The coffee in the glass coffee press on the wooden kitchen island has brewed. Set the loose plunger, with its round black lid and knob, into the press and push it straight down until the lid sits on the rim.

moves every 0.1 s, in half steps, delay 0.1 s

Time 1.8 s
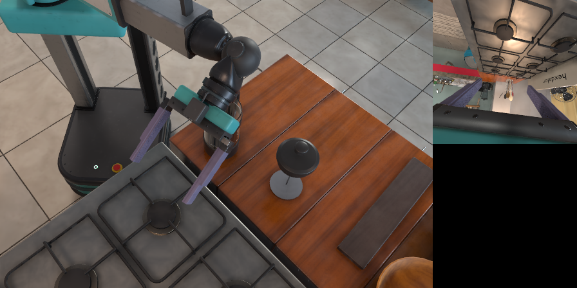C559 R473658326446550432577497436128e492624389

hold
R509500505500498500500
R521500512503494500500
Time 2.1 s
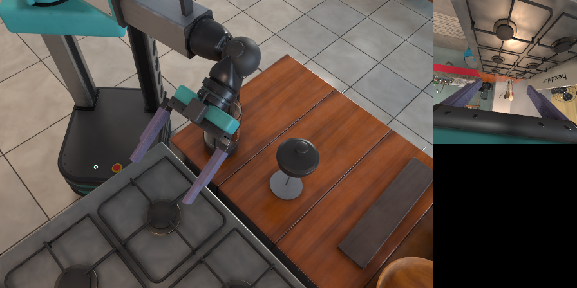C559 R474658326446550432577497437128e492624390

R548500527506486500500
R575502542507478498500
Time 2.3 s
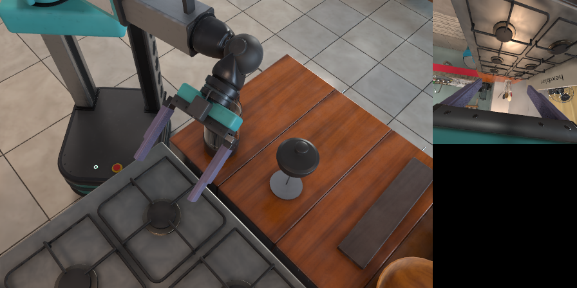C559 R478658329450552431580498440128e494624393

R591502553510474498500
R597502558511472499500
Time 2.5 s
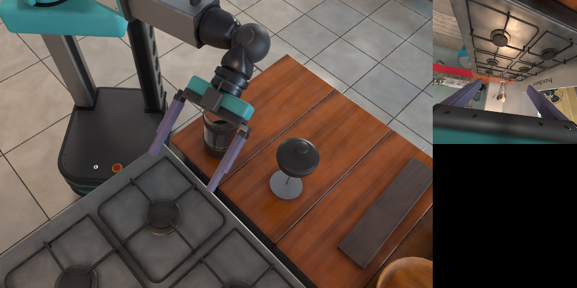C559 R488658334457554428585499448128e498622399

R599502557510472498500
R599504557511472496460
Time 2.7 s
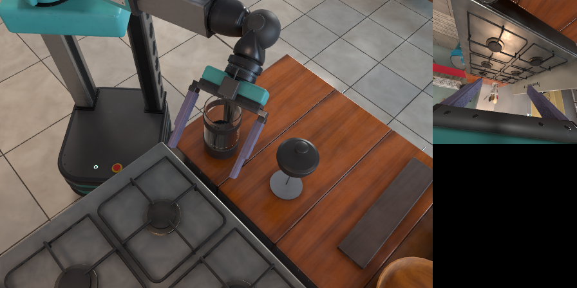C559 R496658339462556427589501454128e500621402

R599502557511472496460
R597502558511472496460
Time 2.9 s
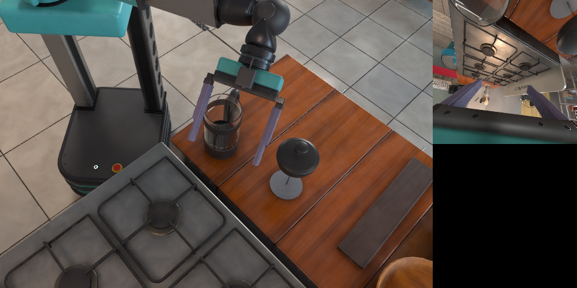C559 R509658346472560425594501466128e507619411

R599504557510472498500
R599508557511472499461
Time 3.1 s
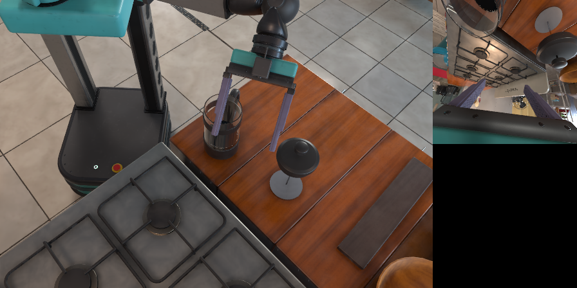C559 R519659352480563425597501476088e511618416

R600510552513472497500
R601514548511472496500
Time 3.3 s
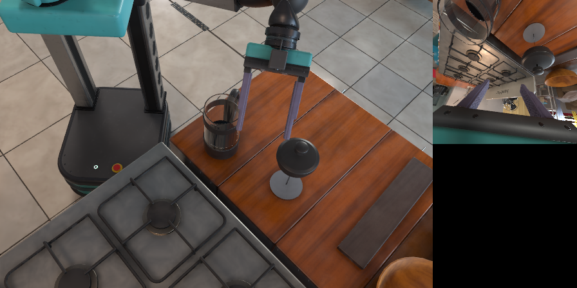C559 R530660357488566426599502485088e516616420

R594520537510474498500
R579530522510478498500
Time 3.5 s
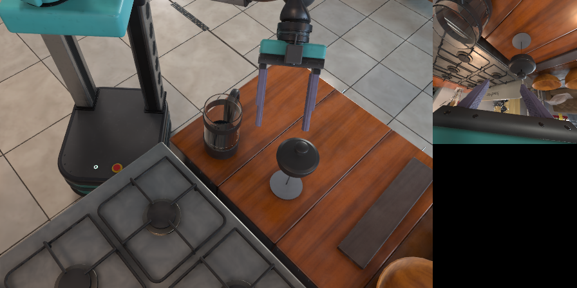C559 R540662362495569428600501495083e520617422

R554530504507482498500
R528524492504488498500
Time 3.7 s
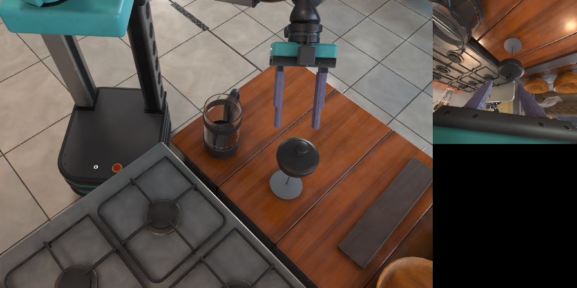C559 R545664362499571429600501500070e522617422

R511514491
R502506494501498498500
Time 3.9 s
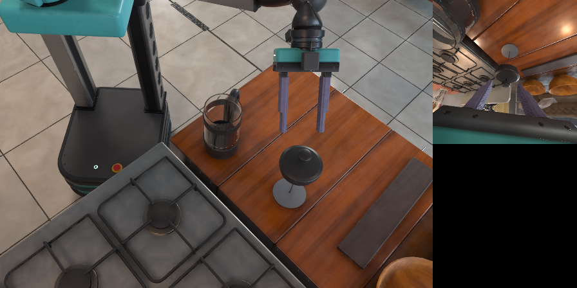C559 R548667361502571430600501504070e523619420

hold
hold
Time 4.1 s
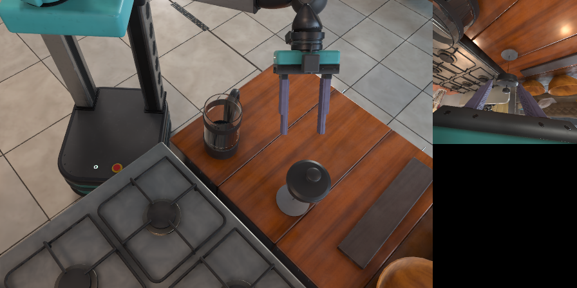C559 R547667361503572430600500504070e523619420

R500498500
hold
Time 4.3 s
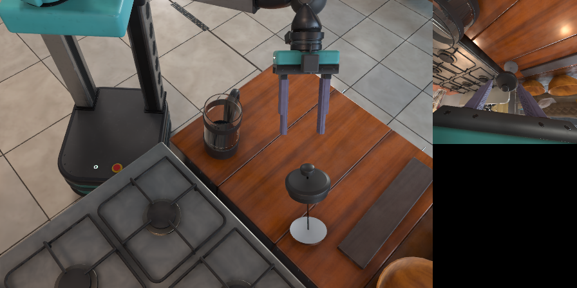C559 R547667361503572430600500504070e523619420

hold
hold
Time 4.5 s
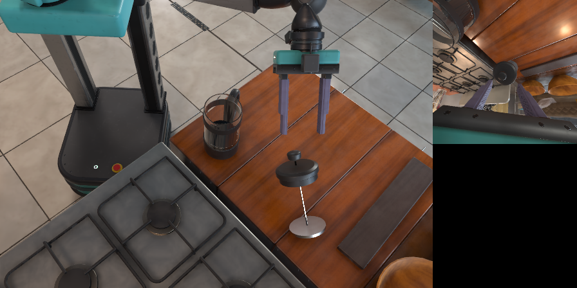C559 R548667361503572430600500504070e523619420

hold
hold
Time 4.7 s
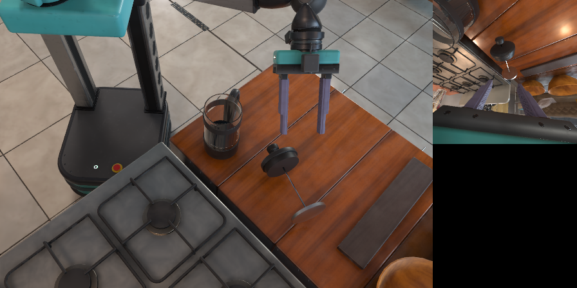C559 R548667361503572430600500504070e523619420

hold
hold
